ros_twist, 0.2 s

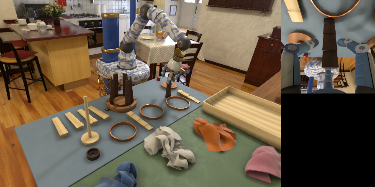R 507 -6 127, -27 -1 -96, -45 -88 14, 60, tips 0 -34 147, 29 17 147, -41 24 147. Base. Camera 1162 -840 598, -65 59 -49, 66 75 4

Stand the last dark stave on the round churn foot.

twist: {linear: {x: 0.023, y: -0.009, z: -0.042}, angular: {x: 0.03, y: -0.60, z: -0.04}}
gripper: {position: 0.060}
thumb: {thumb_x: 0.000, thumb_y: 0.000, thumb_z: 0.000}
index: {index_x: 0.000, index_y: 0.000, index_z: 0.000}
middle: {middle_x: 0.000, middle_y: 0.000, middle_z: 0.000}
cmd_vel: {linear: {x: 0.000, y: 0.000}, angular: {z: 0.00}}
